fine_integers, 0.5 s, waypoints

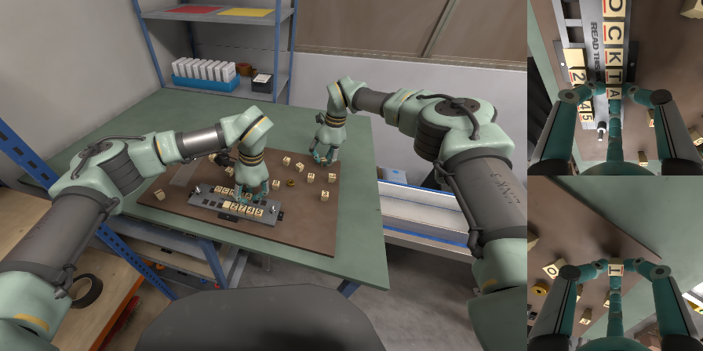R 654 -251 943, 0 0 -100, -29 -96 0, 18, tips 0 -18 147, 17 11 147, -11 7 147. L 505 9 945, 4 5 -100, 98 17 5, 19, tips 0 18 147, 19 -12 147, -10 -6 146. Base. Head -3 45. Camera 109 -6 1426, 70 -4 -71, -6 -100 0
65372,-25118,94257,-31024,4660,-14,1825,0,-1846,14709,1725,1094,14655,-1050,677,14656,50513,945,94524,-20128,-24023,-1024,1923,0,1849,14684,1934,-1171,14729,-1018,-586,14614,0,0,0,-598,7821

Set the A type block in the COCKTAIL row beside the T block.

63361,-20742,98308,-30215,8621,1,371,0,-1389,14508,1259,694,14408,-928,542,14617,50633,1925,97517,-20187,-24002,-1019,3489,0,2525,14673,2190,-1315,14625,-2164,-1256,14604,-11,7,9,-591,7821
